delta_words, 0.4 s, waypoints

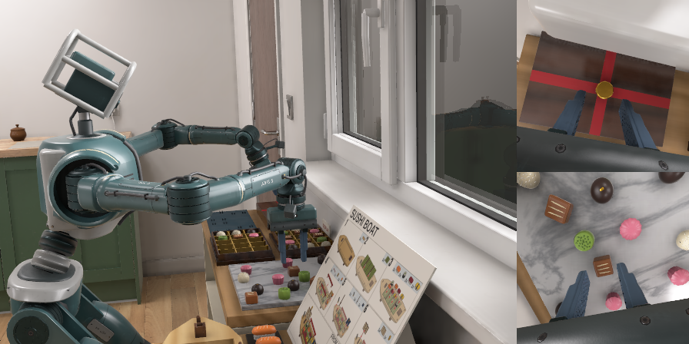R 61 486 1538, 0 100 0, -99 0 -15, 38. L 41 454 2134, 42 91 6, 14 0 -99, 46. Base. Camera 544, -1 18 98, 100 5 0

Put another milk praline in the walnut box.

R down 18 away 1 tipaway 0 close 4 L right 0
